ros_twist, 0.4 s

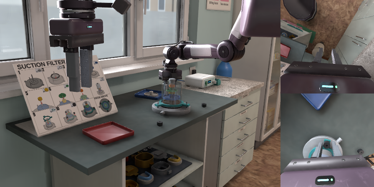R 477 -442 69, 0 0 -100, -75 -66 0, 32. L 401 496 317, 0 0 -100, 0 100 0, 30. Base. Camera 96 959 438, 35 -90 -25, -93 -37 1

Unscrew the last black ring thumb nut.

right_twist: {linear: {x: 0.004, y: -0.009, z: 0.025}, angular: {x: 0.00, y: 0.00, z: -1.76}}
right_gripper: {position: 0.032}
left_twist: {linear: {x: 0.000, y: 0.000, z: 0.000}, angular: {x: 0.00, y: 0.00, z: 0.00}}
left_gripper: {position: 0.030}
cmd_vel: {linear: {x: 0.000, y: 0.000}, angular: {z: 0.000}}
